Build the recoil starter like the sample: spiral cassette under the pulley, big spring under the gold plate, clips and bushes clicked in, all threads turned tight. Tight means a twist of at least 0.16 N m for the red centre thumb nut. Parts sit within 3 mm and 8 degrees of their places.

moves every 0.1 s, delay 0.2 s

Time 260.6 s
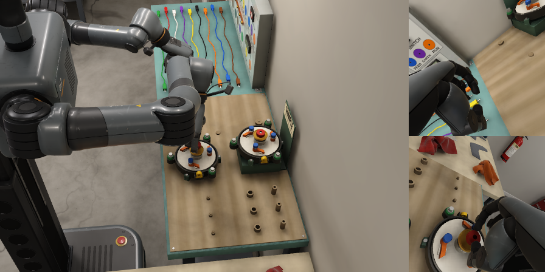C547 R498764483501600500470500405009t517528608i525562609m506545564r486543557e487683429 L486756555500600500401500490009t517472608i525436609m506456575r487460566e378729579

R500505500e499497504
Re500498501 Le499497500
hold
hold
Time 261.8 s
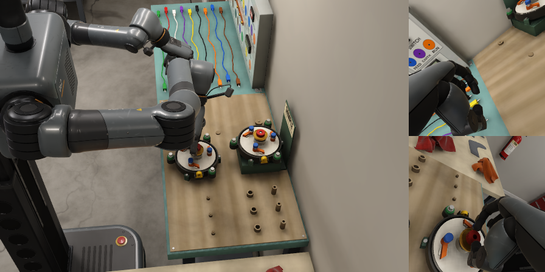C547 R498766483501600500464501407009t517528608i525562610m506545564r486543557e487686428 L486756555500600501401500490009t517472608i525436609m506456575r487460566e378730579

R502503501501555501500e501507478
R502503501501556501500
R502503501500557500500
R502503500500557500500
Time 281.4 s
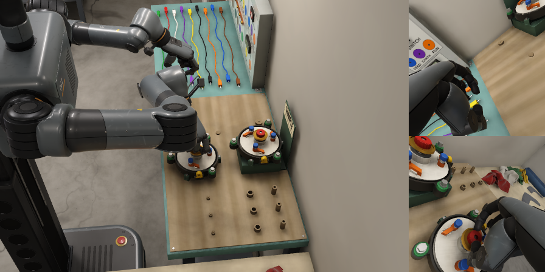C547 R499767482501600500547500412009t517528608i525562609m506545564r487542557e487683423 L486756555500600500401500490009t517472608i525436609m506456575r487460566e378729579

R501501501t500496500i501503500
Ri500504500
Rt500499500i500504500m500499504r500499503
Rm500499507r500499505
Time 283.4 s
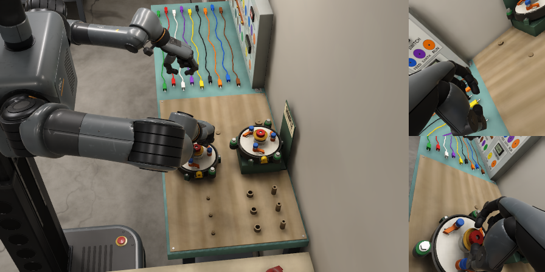C547 R500767483502600500541499591015t517524607i526569610m506544575r487540566e482662393 L486756555500600500401500490009t517472608i525436609m506456575r487460566e378729579

R500499502500444501500e508504527
R500500501500445501500
R500500501499445501500
R499499502500445501500
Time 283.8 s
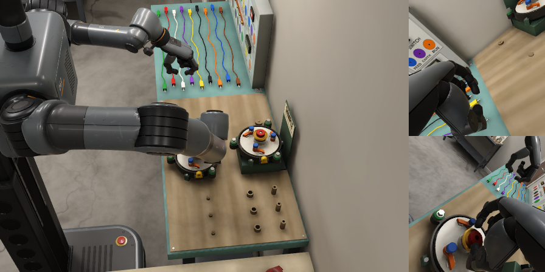C547 R499767484502600500460500592015t517524607i526569610m506544575r487540566e484661401 L486756555500600500401500490009t517472608i525436609m506456575r487460566e378729579

R499499502500445501500e506520540
R499500502499445500500
R499500501499445500500
R498500501499445500500
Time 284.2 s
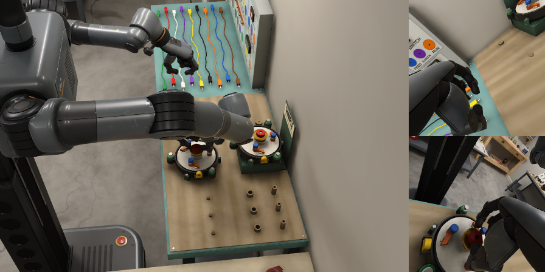C547 R499767483501600501406501534015t517524607i526569610m506544575r487540566e487667417 L486756555500600501401500490009t517472608i525436609m506456575r487460566e378729579

R498499501500444500500
R499499501500444500500e493503532
R499499500499445500500e495505519
R499500500499449500500e496502512
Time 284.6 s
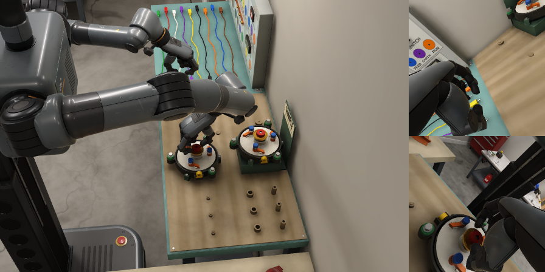C547 R499767483501600500411501454015t517524607i526569610m506544575r487540566e486671434 L486756555500600500401500490009t517472608i525436609m506456575r487460566e378729579

R500500500500455500500
R499500501500468499500
R499499501500485499500
hold
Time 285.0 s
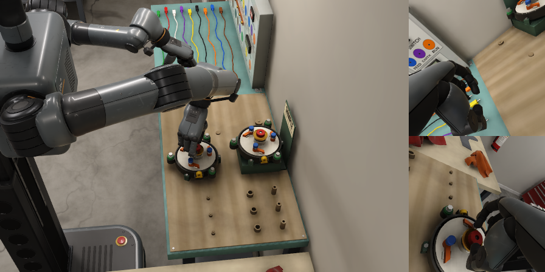C547 R499767482500600500463500407015t517524607i526569610m506544575r487540566e484671441 L486756555500600500401500490009t517472608i525436609m506456575r487460566e378729579

hold
hold
R500500501500500500500
Rt501503500i500497499
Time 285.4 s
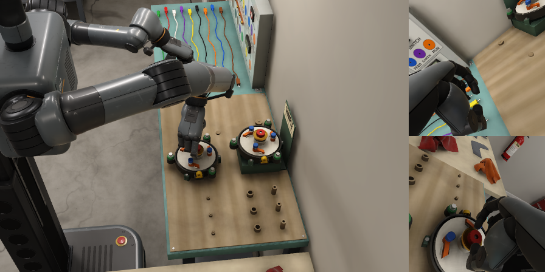C547 R499767482501600500470500405015t517524607i526569610m506544575r487540566e483669442 L486756555500600500401500490009t517472608i525436609m506456575r487460566e378729579

Rt501505500i500494499
hold
Rt500503500i500495500
Rt500497500i500500501
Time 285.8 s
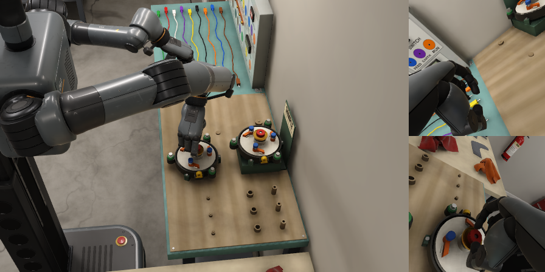C547 R499767483501600500470500405010t517527608i526565609m506544575r487540566e483669442 L486756555500600500401500490009t517472608i525436609m506456575r487460566e378729579

Rt500501499i500497499m500500499r500500499
R500501500500502500500m500500497r500500498
R500501500500514500500t500503499i500496498r500500497
R500500501500528500500t500503499m500500497
R500500501500541500500i500496498m500500498r500501498
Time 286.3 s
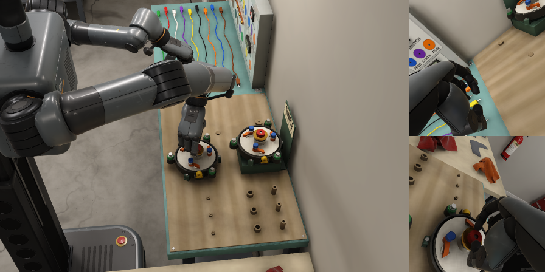C547 R499767483501600500467500406009t517528607i525563609m506544573r487540565e483669442 L486756555500600500401500490009t517472608i525436609m506456575r487460566e378729579

R501501502500550500500t501503499i500495498m500500498
R501501501500554500500t501504499m500500498r500501498
R501501501501555500500i499493498
R501501501501556500500t501505498i499493497m500500498r500500498
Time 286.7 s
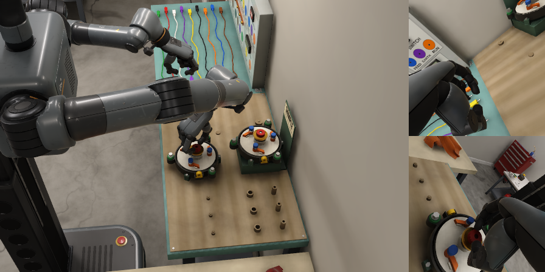C547 R499767483501600499417500444009t517528607i525563609m506544570r487541563e485675436 L486756555500600500401500490009t517472608i525436609m506456575r487460566e378729579

R501501500501555500500t501506498i499492497e503499456 Le501500500
R502501500500555500500
R502501500500556500500t501507497i499491496m500500498r500501499
R501501499501556500500
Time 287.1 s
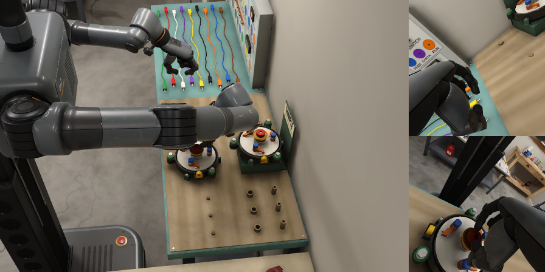C547 R499767484501600499403501523008t517528607i525563609m506544568r487541561e488677419 L486756555500600500401500490009t517472608i525436609m506456575r487460566e378729579

R501501499501555500500t501509497i499490495r500501498
R501501499500555500500
R501501499500555499500t502510496m500501498r500500498
R500501499500555499500i499489494
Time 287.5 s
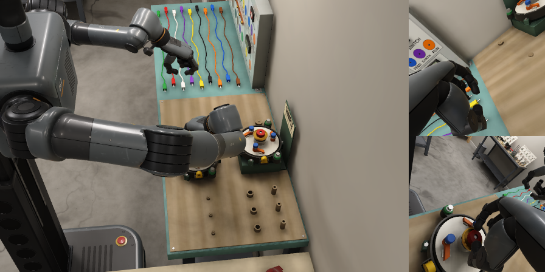C547 R500767483500600499451501587008t517528607i525563609m506544566r487542559e485674400 L486756555500600500401500490009t517472608i525436609m506456575r487460566e378729579

R500501499501555500500
R499501500501555500500e498457532
R499500500500555500500
R500500500499556499500t503511496i499489494m500500499r500501499e502483536
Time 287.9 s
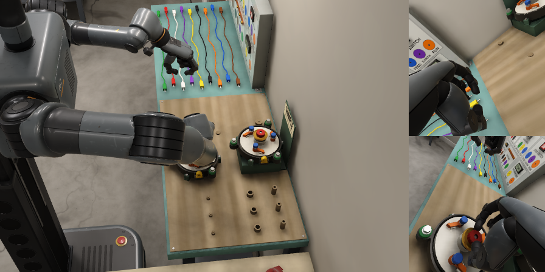C547 R500767483500600500531500595009t516528607i525563609m506545565r487542558e482661396 L486756555500600501401500490009t517472608i525436609m506456575r487460566e378729579

R500501500499555499500e507512516
R499502498498555499500e511528509
R498502498498555500500
R498502499499555500500e508521531
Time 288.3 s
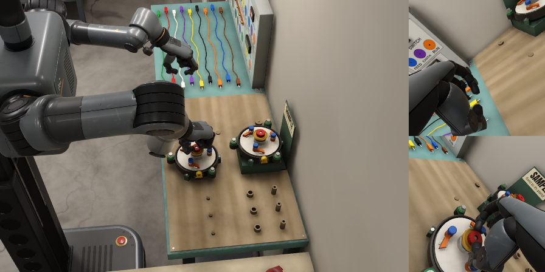C547 R500767483500600502591499542009t516527608i525562609m506545564r486543557e483654408 L486756555500600500401500490009t517472608i525436609m506456575r487460566e378729579

R498502500499555500500
R498502500499555500500e504523532
R498502501499552500500
R498502501499539500500
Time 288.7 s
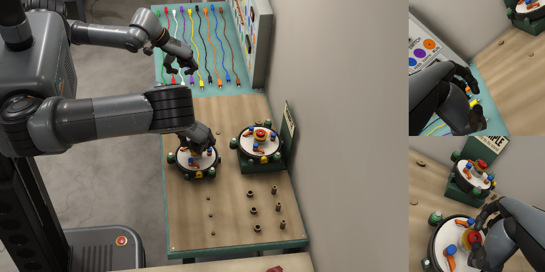C547 R500767482501600501592500462009t517528608i525562609m506545564r486543557e486664418 L486756555500600500401500490009t517472608i525436609m506456575r487460566e378729579

R498502501499524500500
R499502501499516500500e499505510
R498502502500514500500e500512506
R498502502500513500500t502509497i499492496e502539488 Le499499500
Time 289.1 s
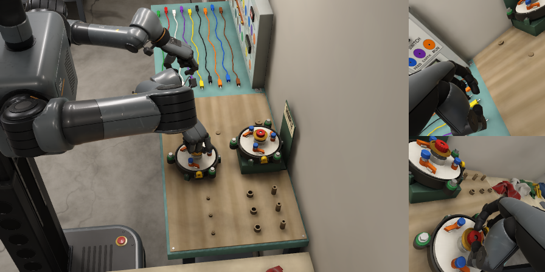C547 R499767482501600500561500421009t517528608i525562609m506545564r486543557e487672426 L486756555500600500401500490009t517472608i525436609m506456575r487460566e378729579

R499502501500509501500t501503499i500497499e501540486
R500502500t500499500i500499500 Le500500500
Rt500498500i500501500
Rt500497500i500502500
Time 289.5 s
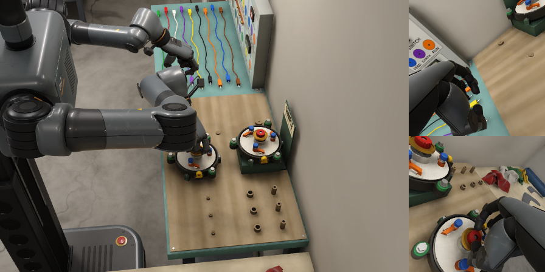C547 R499767482500600500547500412009t517528608i525562609m506545564r486543557e487683423 L486756555500600500401500490009t517472608i525436609m506456575r487460566e378729579

Rt500496500i501503500
Ri501505500
hold
R499499500500497500500i500503500m500499504r500498504
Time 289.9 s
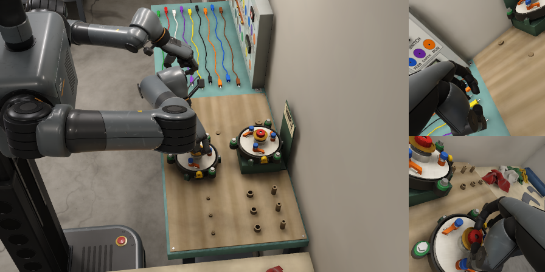C547 R499767482501600500547500412014t517525607i526565609m506545564r486543557e487684423 L486756555500600500401500490009t517472608i525436609m506456575r487460566e378729579

R500499500500486500500m500500506r500499505
R501500500500472500500m500500506r500499505
R502500499501459500500m500500506r500499505e501479482
R502500499501450500500m500499505r500499505
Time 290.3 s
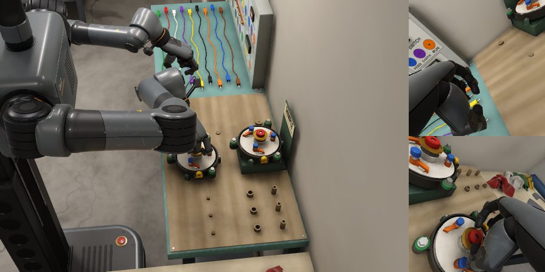C547 R499767483500600500559500419016t517524607i526569609m506544568r487542561e487683422 L486756555500600500401500490009t517472608i525436609m506456575r487460566e378729579

R501500499500445500500r500499504e498474470
R501500500500444500500m500500502
R501499501501445500500e493476462
R501500501501445500500
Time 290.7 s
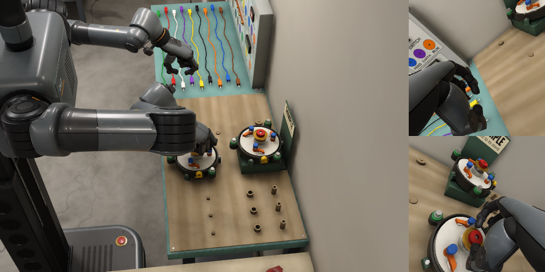C547 R500767482501600500598499481016t517524607i526569609m506543574r487540566e487674413 L486756555500600500401500490009t517472608i525436609m506456575r487460566e378729579

R501500501501444500500e489482466
R501500501501445501500
R502499501500445501500
R502499501501444500500
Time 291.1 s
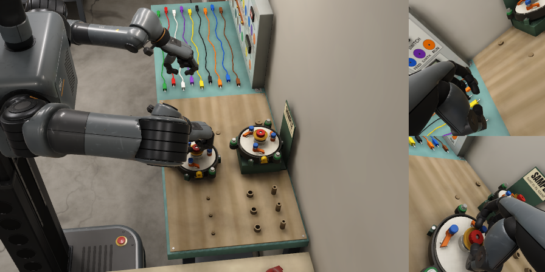C547 R500767483501600500581499559016t517524607i526569609m506544574r487540566e484665398 L486756555500600500401500490009t517472608i525436609m506456575r487460566e378729579

R502499502501444500500
R501500502500445501500
R500499502500445501500e508502526
R500499502500445501500
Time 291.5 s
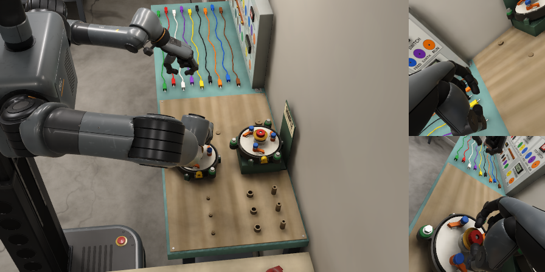C547 R500767483502600500511500599016t517524607i526569609m506544574r487540566e482661395 L486756555500600501401500490009t517472608i525436609m506456575r487460566e378729579

R500500501500444501500
R500500502500444501500
R499499502500445501500e507519541
R499499502499445500500
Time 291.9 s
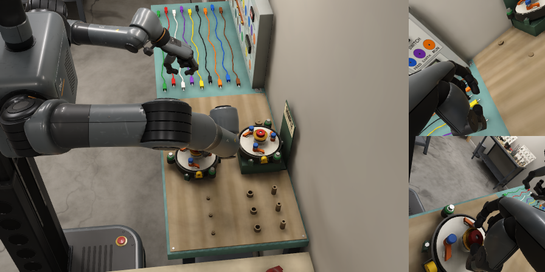C547 R499767483501600500434501576016t517524607i526569609m506544574r487540566e485663407 L486756555500600501401500490009t517472608i525436609m506456575r487460566e378729579

R499500501499445500500
R499499502499444500500
R498499502499444500500
R498499501500445500500e494506534
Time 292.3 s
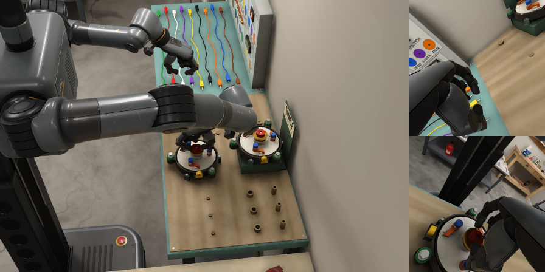C547 R499767483501600500400501504016t517524607i526569609m506544574r487540566e487670424 L486756555500600501401500490009t517472608i525436609m506456575r487460566e378730579

R499500500500445500500e494503524
R499500500500446500500e496504516
R499499501499452500500
R499500501499460500500
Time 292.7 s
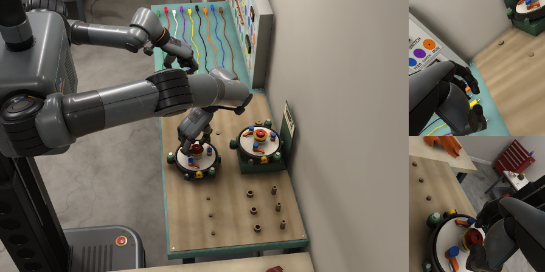C547 R499767483501600500429501429016t517524607i526569609m506544574r487540566e485672438 L486756555500600500401500490009t517472608i525436609m506456575r487460566e378729579

R500500502500476499500
R500500501
hold
hold
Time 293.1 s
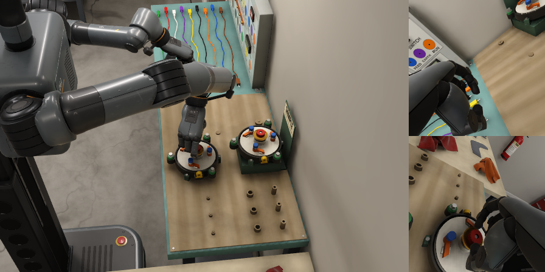C547 R499767483501600500470500405016t517524607i526569609m506544574r487540566e483669442 L486756555500600500401500490009t517472608i525436609m506456575r487460566e378729579

hold
Rt500502500i500497500
Rt500505500i499495500
hold
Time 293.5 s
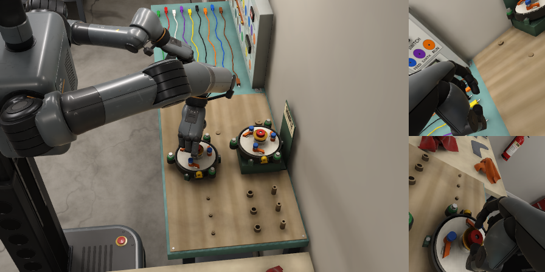C547 R499767483501600500470500405016t517524607i526569609m506544574r487540566e483669442 L486756555500600500401500490009t517472608i525436609m506456575r487460566e378729579

Ri499495500
Rt500502500i499495500
Rt501500499i500497498
Rt501508497i499491495m500500498r500500498
Rt502515494i499486491m500500497r500500497
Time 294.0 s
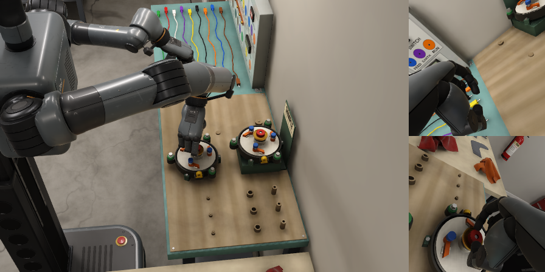C547 R499767483501600500469500405009t517527607i525563609m506544574r487540566e483669442 L486756555500600500401500490009t517472608i525436609m506456575r487460566e378729579

R500500501500502500500t502517493i499484490
R500500501500513500500t503518492i499482490m500500497r500500497
R500500501500526501500t503518492m500500497r500500497
R500500501500540501500m500500497
R500501502500549500500i499481489m500500497r500500497
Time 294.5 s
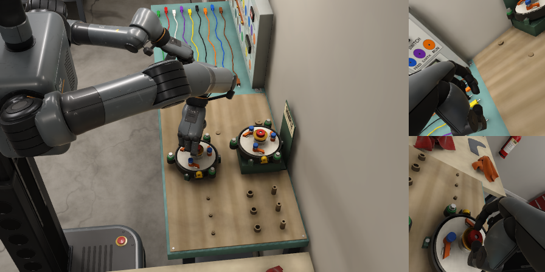C547 R499767483501600500462500407008t517529607i525563609m506544571r487540563e483670442 L486756555500600500401500490009t517472608i525436609m506456575r487460566e378729579

R500501502500553500500
R500501502500554500500m500500497r500501497
R501501501500554500500
R501501501500553500500m500500497r500501498
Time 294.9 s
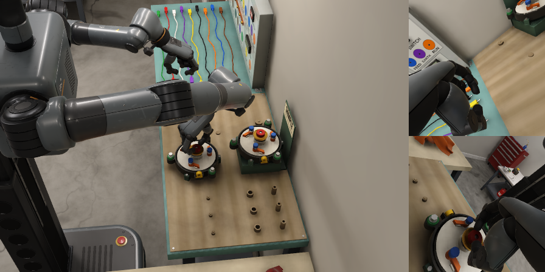C547 R499767483501600499413500451008t517529607i525563609m506544568r487540560e486676433 L486756555500600500401500490009t517472608i525436609m506456575r487460566e378729579

R501501501500554499500
R501501500501554499500e497492453
R502501500501554500500m500501499r500501499
R502501500500554500500
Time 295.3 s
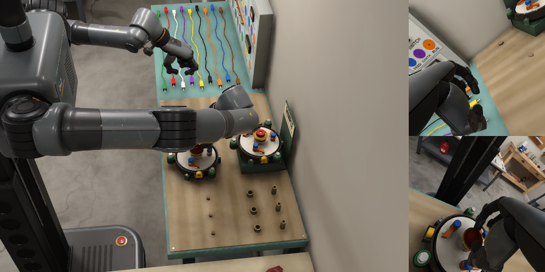C547 R499767483501600499404501529008t517528608i525562609m506544564r487542557e488677415 L486756555500600500401500490009t517472608i525436609m506456575r487460566e378729579

R501501499500554500500
R501501499500553500500
R501501499500553500500
R500501499500553499500
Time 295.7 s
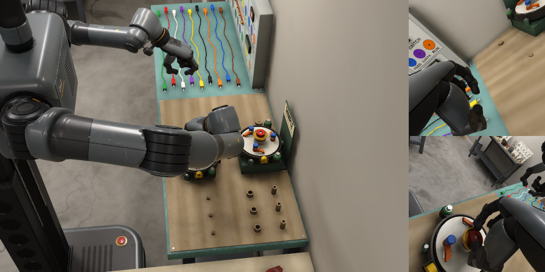C547 R500767483501600499455501589009t517528608i525562610m506545563r486543556e484672397 L486756555500600500401500490009t517472608i525436609m506456575r487460566e378730579

R500501500500554500500
R501501500501553500500
R502501499500547499500e501476535
R503501498499539499500t511518491e502492522
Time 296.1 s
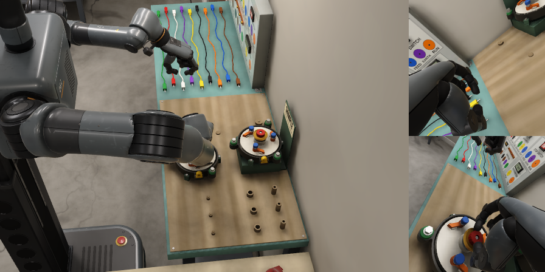C547 R500767483500600500532500595008t512529607i525562610m506545563r486543556e482658398 L486756555500600501401500490009t517472608i525436609m506456575r487460566e378730579

R503501497499524499500
hold
R505502496
L502500498
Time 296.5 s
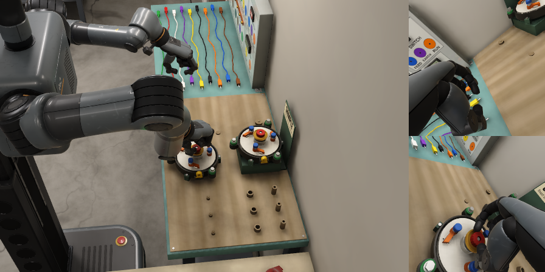C547 R499767484500600500576500565007t509529607i525561610m506545563r486543556e482652409 L486756556500600500401500490009t517472608i525436609m506456575r487460566e378730579

R505502496500501500500 L502500498
Rt511515493i499484489
Rt508511496i499488493
Rt502504499i499496498
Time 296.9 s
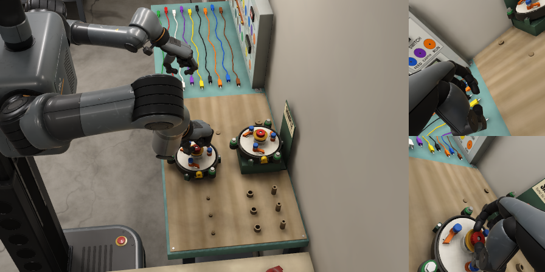C547 R499767484501600500577500564007t511529607i525562610m506545563r486543556e482652409 L486756555500600500401500490009t517472608i525436609m506456575r487460566e378730579

Rt497500500i500501500
Rt497499500
Rt497497500i500502500 L501500499
Rt499497500i500502500
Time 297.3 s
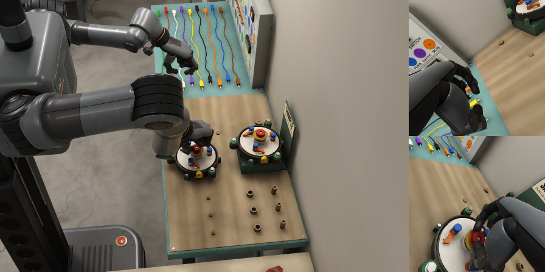C547 R499767484500600500578500563008t514529608i525562610m506545563r486543556e482652409 L486756555500600500401500490009t517472608i525436609m506456575r487460566e378730579

Rt501494500i501506500m500500502r500499502
R499499502t503497500i500506499m500499505r500499505 L498500501
R499499502500499500500t504499500m500498507r500499505
Rt504501500i500500499m500499508r500499505
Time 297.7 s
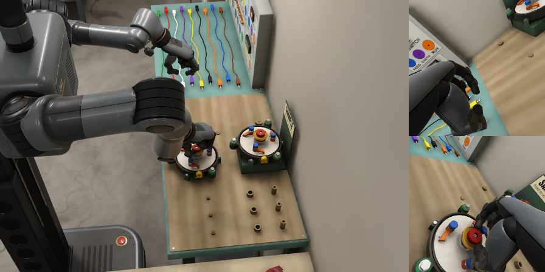C547 R500768482501600500578500563014t512525608i526566610m506545564r486542557e482652408 L487756555500600501401500490009t517472608i525436609m506456575r487460566e378730579

R500500501500498500500m500500506r500499505
R500500501500488500500t502500500r500499505e501509484
R500500501500478500500m500500502
R501500499501472500500m500500501 L500500499
